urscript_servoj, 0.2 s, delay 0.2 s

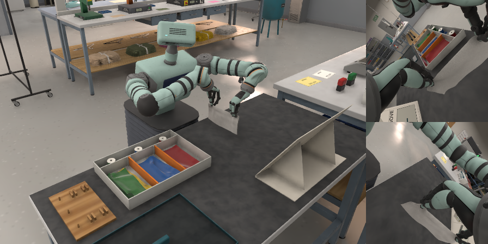R joints 101 51 -58 122 120 -75 27, 386 24 179, 0 0 -100, 2 100 0, 0, tips 11 37 105, 18 44 106, 3 46 104. L joints 97 48 -54 89 135 -88 -3, 534 20 180, 0 0 -100, 2 100 0, 0, tips 13 -36 105, 18 -45 105, 3 -41 105. Torso joints 146. Base. Camera 1325 -972 856, -66 56 -50, 65 76 0
servoj([1.7636, 0.8899, -1.0074, 2.1236, 2.0978, -1.3106, 0.4735]) # right
rq_move(255) # right
set_thumb([0.011, 0.037, 0.105]) # right
set_index([0.018, 0.044, 0.106]) # right
set_middle([0.003, 0.046, 0.104]) # right
servoj([1.6899, 0.8311, -0.9484, 1.5518, 2.3486, -1.5440, -0.0513]) # left
rq_move(255) # left
set_thumb([0.013, -0.036, 0.105]) # left
set_index([0.018, -0.045, 0.105]) # left
set_middle([0.003, -0.041, 0.105]) # left
set_torso([0.146])
set_base([0.000, 0.000, 0.0000])

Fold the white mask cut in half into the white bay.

servoj([1.7647, 0.8889, -1.0081, 2.1232, 2.0969, -1.3107, 0.4751]) # right
set_thumb([0.015, 0.059, 0.096]) # right
set_index([0.016, 0.026, 0.098]) # right
set_middle([0.003, 0.042, 0.102]) # right
servoj([1.6893, 0.8320, -0.9480, 1.5522, 2.3490, -1.5441, -0.0520]) # left
set_thumb([0.015, -0.058, 0.096]) # left
set_index([0.017, -0.033, 0.100]) # left
set_middle([0.004, -0.034, 0.102]) # left
set_base([-0.002, -0.126, 0.0018])
